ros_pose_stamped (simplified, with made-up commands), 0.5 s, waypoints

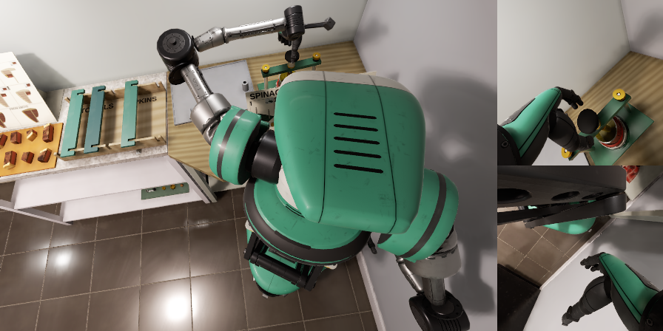R 36 -255 785, -67 -58 -46, 40 23 -89, 96, tips 15 -12 123, 21 106 124, 4 106 125, -13 107 122, -28 104 102. L 508 244 1085, 0 0 -100, -91 -41 0, 65, tips 15 -7 124, 24 -86 126, 6 -87 125, -9 -40 63, -22 -40 55. Base. Camera -212 14 1778, 33 24 -91, 43 -90 -8
right_pose: {position: {x: 0.0362, y: -0.2548, z: 0.7848}, orientation: {x: -0.388, y: -0.760, z: 0.484, w: 0.195}}
right_gripper: {position: 0.0960}
right_thumb: {thumb_x: 0.0150, thumb_y: -0.0120, thumb_z: 0.1231}
right_index: {index_x: 0.0211, index_y: 0.1057, index_z: 0.1242}
right_middle: {middle_x: 0.0040, middle_y: 0.1063, middle_z: 0.1253}
right_ring: {ring_x: -0.0125, ring_y: 0.1067, ring_z: 0.1216}
right_little: {little_x: -0.0281, little_y: 0.1044, little_z: 0.1022}
left_pose: {position: {x: 0.5075, y: 0.2440, z: 1.0851}, orientation: {x: -0.841, y: 0.541, z: 0.000, w: 0.001}}
left_gripper: {position: 0.0645}
left_thumb: {thumb_x: 0.0149, thumb_y: -0.0068, thumb_z: 0.1244}
left_index: {index_x: 0.0236, index_y: -0.0861, index_z: 0.1256}
left_middle: {middle_x: 0.0063, middle_y: -0.0866, middle_z: 0.1250}
left_ring: {ring_x: -0.0095, ring_y: -0.0397, ring_z: 0.0627}
left_little: {little_x: -0.0217, little_y: -0.0398, little_z: 0.0555}
base: {forward: 0.0000, left: 0.0000, turn_left: 0.000}

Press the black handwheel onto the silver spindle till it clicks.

left_pose: {position: {x: 0.5067, y: 0.2440, z: 1.1464}, orientation: {x: -0.841, y: 0.541, z: 0.000, w: 0.001}}
left_gripper: {position: 0.0646}
left_thumb: {thumb_x: 0.0145, thumb_y: -0.0070, thumb_z: 0.1246}
left_index: {index_x: 0.0241, index_y: -0.0856, index_z: 0.1256}
left_middle: {middle_x: 0.0068, middle_y: -0.0866, middle_z: 0.1256}
left_ring: {ring_x: -0.0096, ring_y: -0.0398, ring_z: 0.0658}
left_little: {little_x: -0.0209, little_y: -0.0391, little_z: 0.0590}
